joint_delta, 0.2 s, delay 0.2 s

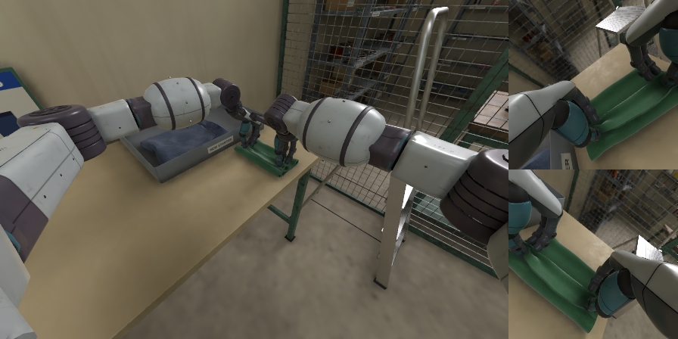R joints 115 2 -92 75 55 -82 83, 811 230 841, -14 2 -99, 98 -12 -14, 14, tips 21 40 153, 30 75 155, 6 75 155. L joints 105 57 -76 81 79 -61 5, 854 409 839, -14 5 -99, -94 32 15, 13, tips 21 -41 153, 30 -75 155, 6 -75 155. Torso joints 364. Base. Head 29 41. Camera 231 40 1321, 66 36 -66, 48 -88 0

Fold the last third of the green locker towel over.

R501500495508489498510510t500495500i500506500m500505500 L497506503506502507502511t500506500i500494500m500495500 B500500500 E500500
